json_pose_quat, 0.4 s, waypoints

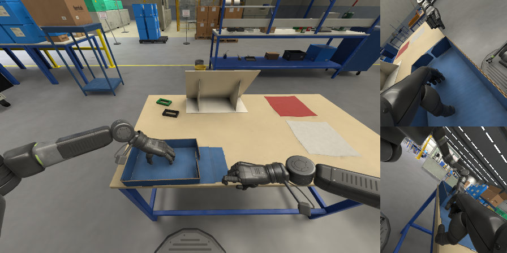R 308 -150 41, 5 47 -88, 7 88 47, 26, tips 16 19 106, 16 75 107, 6 44 75, -10 40 66, -21 39 60. L 419 131 19, 0 0 -100, -5 100 0, 72, tips 15 -3 124, 21 -90 125, 4 -90 125, -12 -91 122, -27 -89 109. Base. Head 0 39. Camera 121 -1 532, 72 0 -70, 0 -100 0
{"right": {"position": [0.308, -0.150, 0.041], "rotation": [0.014, 0.040, 0.969, 0.242], "gripper": 0.026, "thumb": [0.016, 0.019, 0.106], "index": [0.016, 0.075, 0.107], "middle": [0.006, 0.044, 0.075], "ring": [-0.010, 0.040, 0.066], "little": [-0.021, 0.039, 0.060]}, "left": {"position": [0.419, 0.131, 0.019], "rotation": [0.002, -0.023, 1.000, 0.001], "gripper": 0.072, "thumb": [0.015, -0.003, 0.124], "index": [0.021, -0.090, 0.125], "middle": [0.004, -0.090, 0.125], "ring": [-0.012, -0.091, 0.122], "little": [-0.027, -0.089, 0.109]}, "base": [0.000, 0.000, 0.000], "head": [0.000, 0.682]}

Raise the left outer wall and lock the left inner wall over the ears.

{"right": {"index": [0.016, 0.076, 0.107]}, "left": {"position": [0.419, 0.131, 0.017], "thumb": [0.015, -0.004, 0.124], "little": [-0.028, -0.092, 0.108]}}
